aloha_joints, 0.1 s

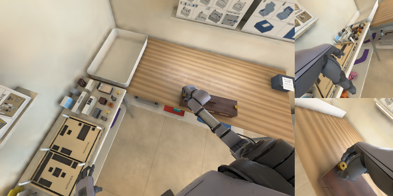R joints -18 27 96 5 -45 36, 377 -465 895, -1 -1 -100, 92 -39 -1, 35, tips 15 22 124, 23 71 125, 5 72 126, -11 40 65, -27 37 59. L joints -52 0 139 0 -43 0, 223 271 1000, 12 0 -99, -99 0 -12, 96, tips 15 12 123, 26 -105 124, 5 -106 125, -16 -106 122, -40 -102 103. Torso joints 642. Base. Head -31 68. Camera 209 -30 1731, 33 -20 -92, -52 -85 0
[-0.901, 0.006, 2.419, 0.003, -0.748, 0.004, 1.00, 0.015, 0.012, 0.123, 0.026, -0.105, 0.124, 0.005, -0.106, 0.125, -0.016, -0.106, 0.122, -0.040, -0.102, 0.103, -0.314, 0.470, 1.668, 0.079, -0.791, 0.633, 0.36, 0.015, 0.022, 0.124, 0.023, 0.071, 0.125, 0.005, 0.072, 0.126, -0.011, 0.040, 0.065, -0.027, 0.037, 0.059, 0.642, 0.000, 0.000, 0.000, -0.548, 1.179]

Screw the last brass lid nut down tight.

[-0.900, 0.004, 2.418, 0.000, -0.748, 0.001, 1.00, 0.015, 0.012, 0.123, 0.026, -0.105, 0.124, 0.005, -0.106, 0.125, -0.016, -0.106, 0.122, -0.040, -0.102, 0.103, -0.334, 0.623, 1.667, 0.594, -0.669, 0.030, 0.36, 0.015, 0.022, 0.124, 0.023, 0.072, 0.125, 0.005, 0.071, 0.126, -0.011, 0.040, 0.066, -0.027, 0.038, 0.060, 0.642, 0.000, 0.000, 0.000, -0.545, 1.179]
